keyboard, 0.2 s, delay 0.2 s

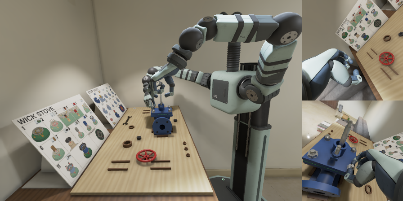R 0 278 908, 32 94 -11, -34 1 -94, 5, tips 15 27 90, 15 52 92, 6 37 58, -8 34 52. L 27 119 497, 1 100 0, 100 -1 0, 11, tips 14 -22 91, 14 -57 92, 5 -36 62, -8 -34 55. Base. Camera 417, -2 24 97, 100 6 0

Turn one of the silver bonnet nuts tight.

R> d1 r1 e7 x5 index 0 0 -2 ring 0 0 -2
